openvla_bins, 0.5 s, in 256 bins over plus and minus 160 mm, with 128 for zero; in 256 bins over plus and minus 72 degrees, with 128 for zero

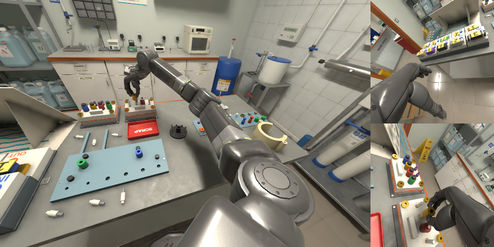R -275 -155 665, -11 73 67, -89 -38 27, 17, tips 14 32 123, 24 64 125, 6 64 125, -10 43 56, -22 42 51. L -521 296 -177, -7 75 66, 74 48 -47, 96, tips 15 12 123, 21 -106 124, 4 -106 125, -13 -107 122, -28 -104 102. Base. Head -48 38. Camera 474, 8 -75 -66

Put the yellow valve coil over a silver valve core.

128 132 131 128 128 128 7 129 128 128 128 128 128 128 128 128 128 128 128 128 128 128 128 128 128 128 128 128 255 128 128 128 128 128 128 128 128 128 128 128 128 128 128 128 128 128 128 128 128
